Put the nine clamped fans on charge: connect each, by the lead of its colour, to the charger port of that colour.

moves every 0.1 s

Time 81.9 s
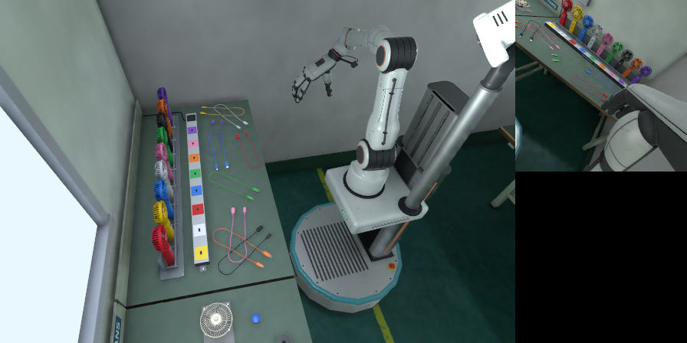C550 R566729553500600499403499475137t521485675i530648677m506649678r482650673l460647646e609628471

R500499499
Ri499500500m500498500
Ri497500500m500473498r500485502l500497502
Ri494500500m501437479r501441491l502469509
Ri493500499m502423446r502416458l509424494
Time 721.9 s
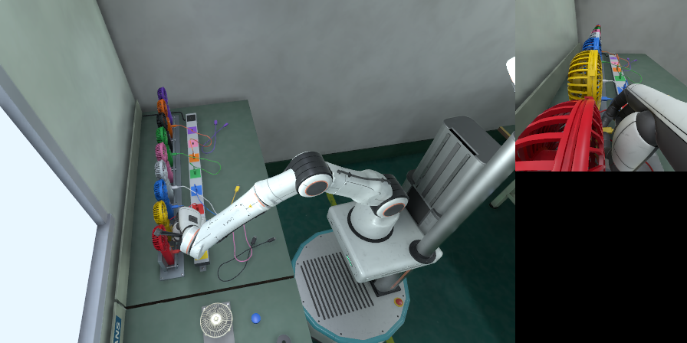C550 R419771395447585507510498599000t519557651i526581657m509564589r485561580l468560572e537663379

R494499496500500501500
hold
hold
hold
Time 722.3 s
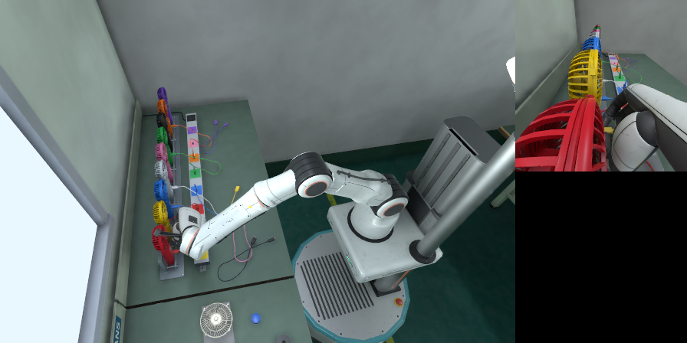C550 R419771395447584508511498599000t519557651i526582657m509564589r485561580l468560572e536663379

hold
hold
hold
hold
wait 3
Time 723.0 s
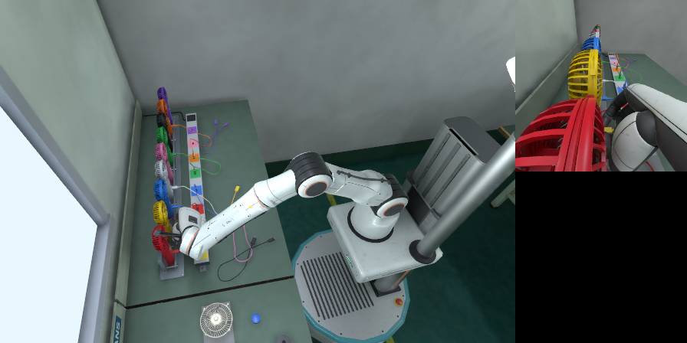C550 R419771395447584508511498599000t519557651i526582657m509564589r485561580l468560572e536663379

hold
hold
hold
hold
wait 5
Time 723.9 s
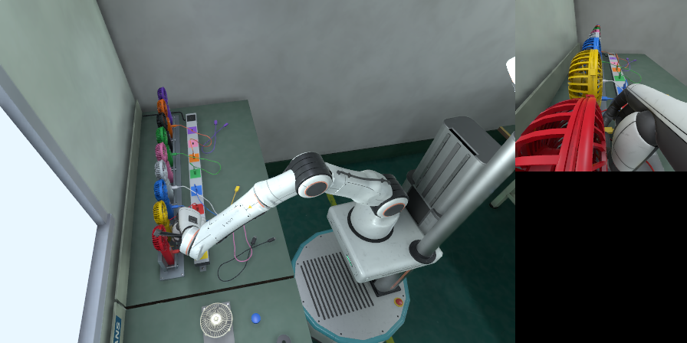C550 R419771395447584508511498599000t519557651i526582657m509564589r485561580l468560572e536663379

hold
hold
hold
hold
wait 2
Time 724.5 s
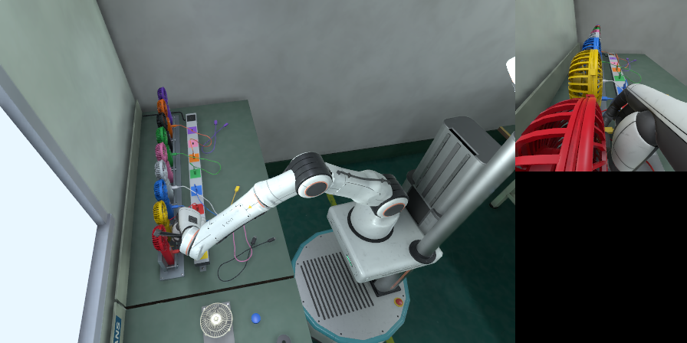C550 R419771395447584508511498599000t519557651i526582657m509564589r485561580l468560572e536663379

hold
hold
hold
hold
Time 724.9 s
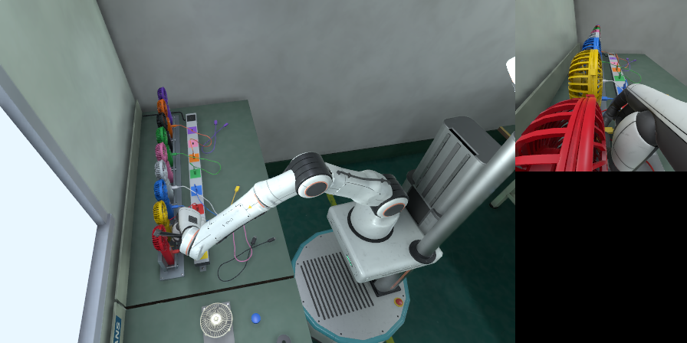C550 R419771395447584508511498599000t520557651i526582657m509564589r485561580l468560572e536663379

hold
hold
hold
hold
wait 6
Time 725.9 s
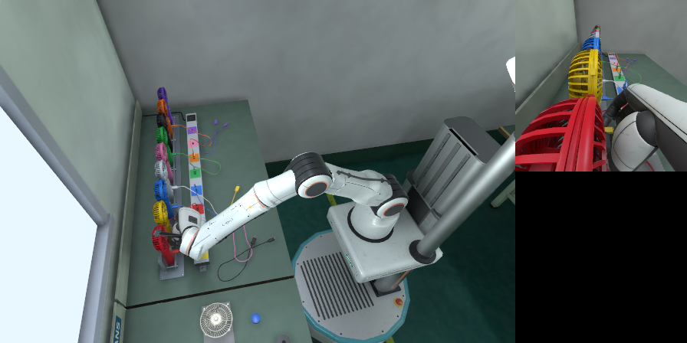C550 R419771395447584508511498599000t520557651i526582657m509564589r485561580l468560572e536663379

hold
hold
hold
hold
R496499498500496500500
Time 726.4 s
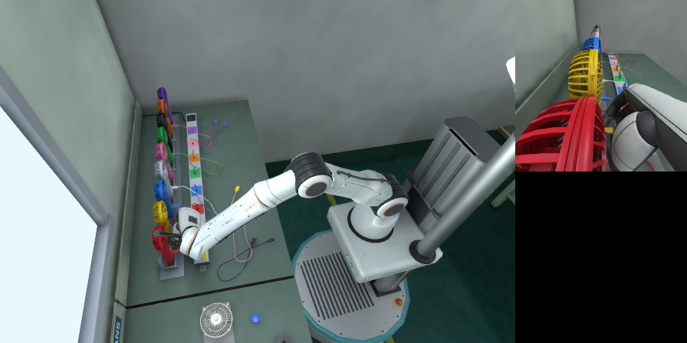C550 R419771395447584508510497599000t520557651i526582657m509564589r485561580l468560572e536663379

R498499500500493500500t508519492i505475485r500501499
R499499501499492501500t507517493i504477486
R501499501499493500500t507516494i504479488
R501499501500495500500t507516494
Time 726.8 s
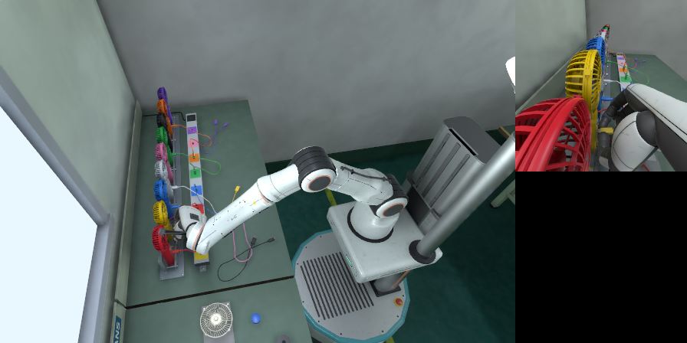C550 R419770395446584502500498600000t520556652i526582658m509564589r485562579l468560572e539659381

R501499501500497500500t506515494i503480488
Ri504481489
Rt506515494
Rt506514494
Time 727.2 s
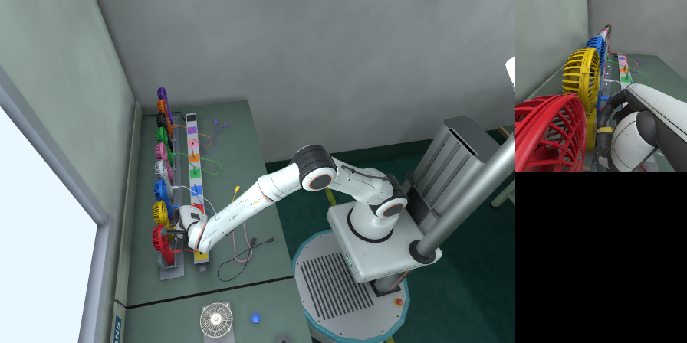C550 R420771396447585501499498600000t521556653i531581658m509564589r485562579l469560572e539659382

hold
hold
R498497500500499501500
hold
hold
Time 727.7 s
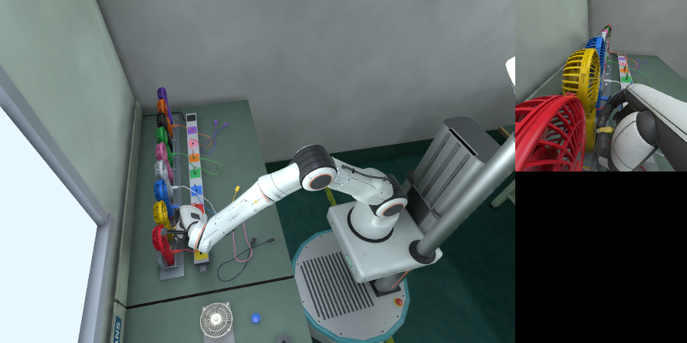C550 R420771396447585501499498600000t521556653i531581658m509564589r485562579l469560572e540659382

hold
hold
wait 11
R502498500t505512495i498485491
R506497501t505510496i497486492
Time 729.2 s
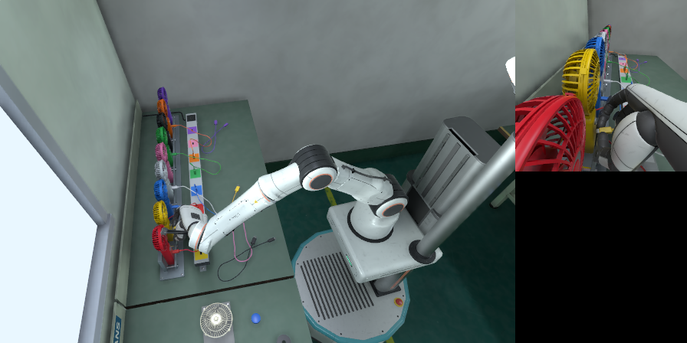C550 R420771395446584501499498600000t521556653i530581658m509564589r485562579l469560572e540658382

R515492503t505509497i498487493
R521485504t504508497i500489494
R519480502501499501500t503505498i501493496m500500499
R515479499502497501500t503506498i502492496
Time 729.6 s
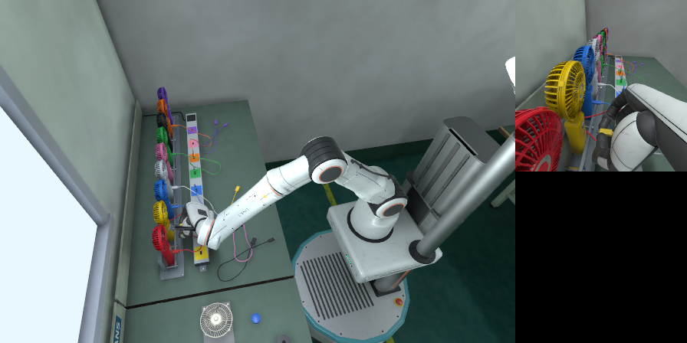C550 R427765396445584501498497600000t522553654i526581658m509564589r485562579l468560572e546651383

R513481497506493500500t503507497i502491495
R512484497510490500500t502508497i502490495
R510488498513488500500t502509496i501489494
R508490498513487500500t502510496
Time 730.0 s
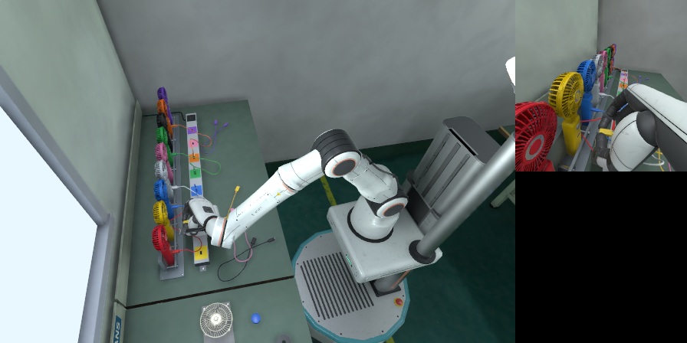C550 R432758396445583504483484597000t523553654i526581658m509564588r485562579l468560572e552645383

R507491498513486501500
R507492499512486501500
R508493498512486501500
R508493498512486501500
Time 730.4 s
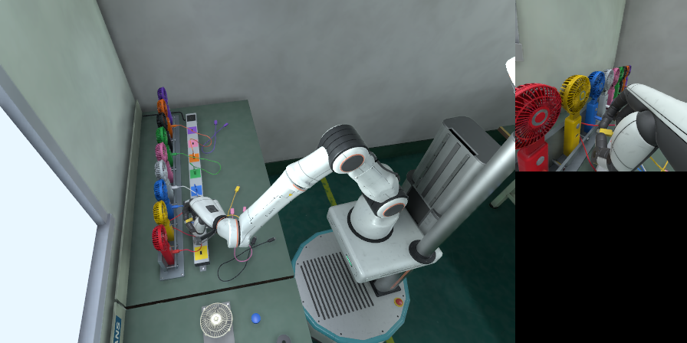C550 R435755395443582508463466586000t523553654i526581658m509564588r485562579l468560572e557642384

R508493498511486501500
R508494498511486501500
R508494498511485501500
R509494498510485501500
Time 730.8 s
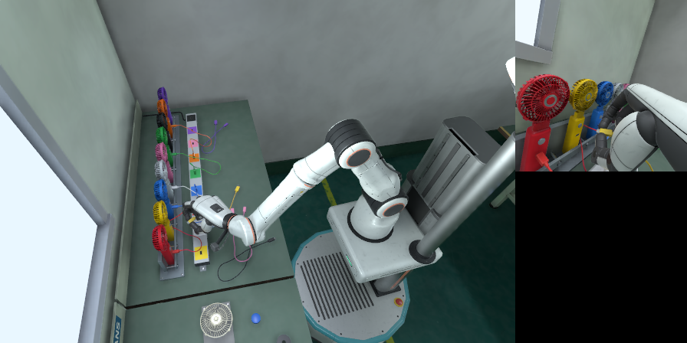C550 R438752394440580510446451569000t523553654i526581658m509564588r485562579l468560572e560639386

R510493498510485501500
R510494497510484501500
R510494497509484501500
R511495497508483501500
